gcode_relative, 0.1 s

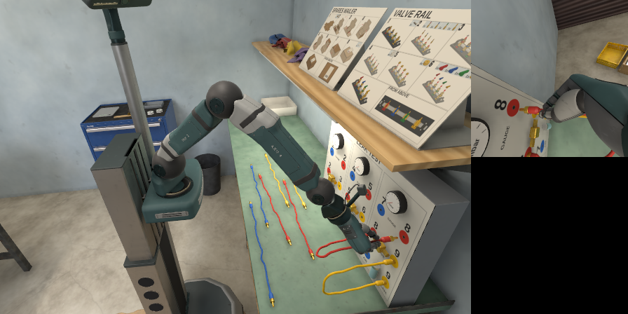R 672 -290 295, 80 25 -55, -8 -85 -51, 0, tips 16 37 126, 16 54 126, 7 45 62. Base. Camera 264 -769 909, 3 86 -52, 100 -7 -6

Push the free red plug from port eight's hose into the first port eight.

G91 G1 X1.6 Y-0.3 Z0.1 A0.2 B-0.3 C-0.2 S0.0
